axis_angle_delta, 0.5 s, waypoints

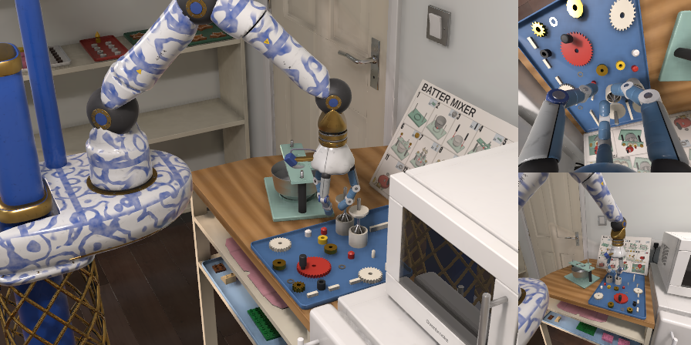R 449 -281 922, -1 -1 -100, 77 64 -1, 23, tips 0 -20 147, 17 9 146, -17 9 146. Base. Camera -266 -1564 1753, 35 82 -45, 91 -41 -4

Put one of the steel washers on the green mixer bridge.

position: -1.4 -6.4 -6.9; rotation: 0.04 -0.03 -1.00 1.2; gripper: 2.4; thumb: 0.0 0.0 0.0; index: 0.1 0.0 0.0; middle: -0.1 0.0 0.0
base: 0.0 0.0 0.0
